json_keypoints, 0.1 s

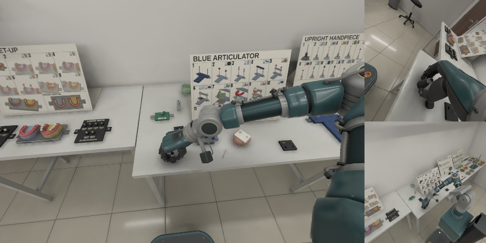R 388 0 19, 0 5 -100, 8 100 5, 21, tips 15 28 124, 23 65 125, 6 64 125, -10 43 56, -22 42 51. Base. Head -6 49. Camera 131 -11 517, 65 -6 -75, -10 -100 0
{"arm": {"points": [387.0, -6.3, 138.9, 386.0, -20.6, 18.0, 389.1, 20.3, 20.1], "thumb": [14.7, 28.3, 124.1], "index": [23.2, 65.3, 125.0], "middle": [5.9, 63.6, 125.4], "ring": [-10.2, 42.8, 56.1], "little": [-22.0, 42.0, 50.6]}, "base": [0.0, 0.0, 0.000], "head": [-0.098, 0.851]}

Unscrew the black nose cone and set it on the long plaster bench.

{"arm": {"points": [387.1, -6.3, 138.6, 385.8, -22.9, 17.6, 389.2, 22.5, 19.9], "thumb": [14.7, 26.5, 124.1], "index": [23.2, 67.5, 124.9], "middle": [6.1, 66.0, 125.5], "ring": [-10.6, 42.3, 55.9], "little": [-21.5, 41.6, 51.0]}}
